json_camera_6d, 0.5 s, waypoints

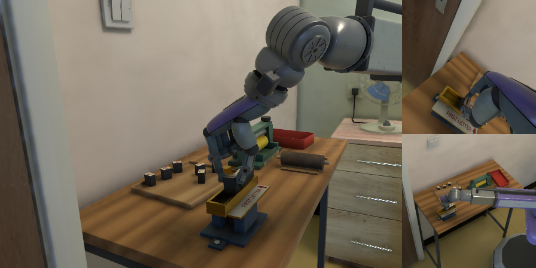R 48 67 518, 11 97 20, -86 -1 52, 1, tips 15 32 121, 15 64 122, 7 33 70, -8 29 64, -17 31 57. Base. Camera 285, -4 -97 -24
{"arm": {"position": [0.048, 0.067, 0.518], "rotation": [-0.506, 0.223, -0.833, -0.856, -0.012, 0.517], "gripper": 0.001, "thumb": [0.015, 0.032, 0.121], "index": [0.015, 0.064, 0.122], "middle": [0.007, 0.033, 0.070], "ring": [-0.008, 0.029, 0.064], "little": [-0.017, 0.031, 0.057]}, "base": [0.000, 0.000, 0.000]}

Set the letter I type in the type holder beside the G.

{"arm": {"position": [0.052, 0.074, 0.519], "rotation": [-0.507, 0.223, -0.832, -0.862, -0.112, 0.495], "gripper": 0.000, "thumb": [0.016, 0.042, 0.117], "index": [0.016, 0.055, 0.120], "middle": [0.007, 0.033, 0.070], "ring": [-0.008, 0.029, 0.063], "little": [-0.016, 0.031, 0.057]}, "base": [0.000, 0.000, 0.000]}
